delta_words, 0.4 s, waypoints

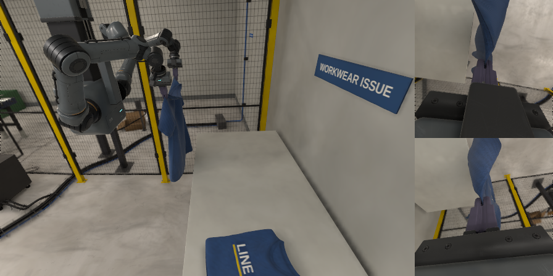R -234 307 1005, 1 94 34, -100 1 0, 3. L -229 306 1376, -1 94 -34, -100 0 1, 3. Base. Camera 1713, -2 49 87, 100 5 0

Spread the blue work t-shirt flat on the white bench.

R up 38 tipaway 0 close 3 L up 38 away 1 tipaway 0 close 2
